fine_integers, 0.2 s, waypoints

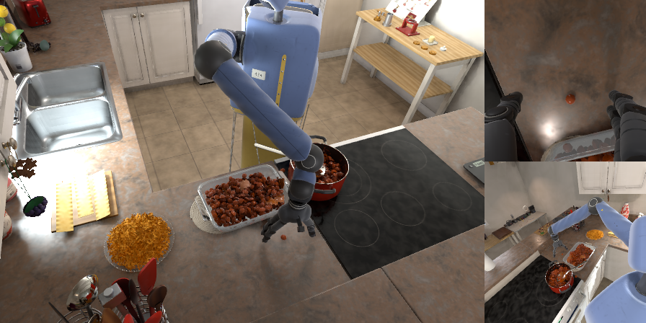R 814 198 43, 0 -1 -100, 29 -96 1, 152, tips 0 -90 178, 15 89 179, -15 90 179. Base. Camera 1519 129 1093, -69 -12 -71, -21 98 4
81440,19792,4301,30974,4593,-3,15230,0,-8958,17768,1517,8886,17871,-1517,8980,17852,0,0,0

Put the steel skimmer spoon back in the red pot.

81331,19559,4082,30974,4593,-5,14174,0,-7958,17668,1517,7786,17871,-1517,7880,17852,5,6,-1
